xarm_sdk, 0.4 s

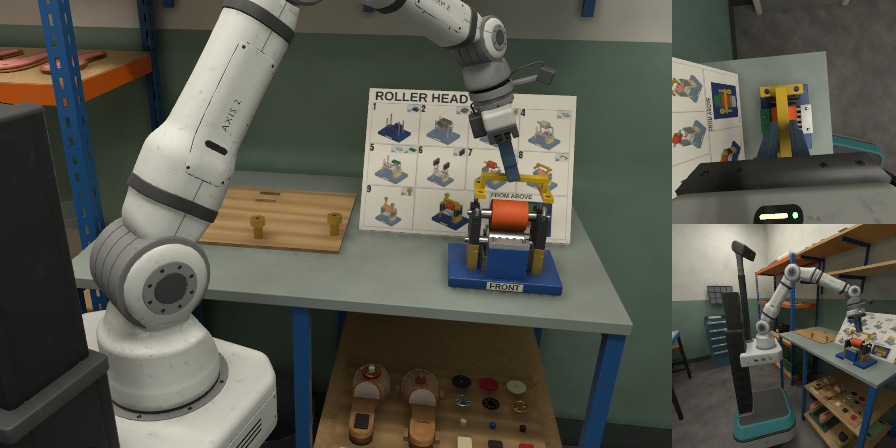R 584 -329 195, 10 -32 -94, -96 -29 0, 15. Base. Camera -446 -480 547, 83 38 -41, 42 -91 1
arm.set_servo_cartesian([584.3, -328.9, 195.4, -179.8, -19.9, -73.4])
arm.set_gripper_position(117)
base.move(0.0, 0.0, 0.0)

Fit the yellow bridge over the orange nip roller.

arm.set_servo_cartesian([584.2, -327.9, 191.8, -180.0, -20.2, -73.3])
arm.set_gripper_position(2)
base.move(0.1, 0.0, 0.0)
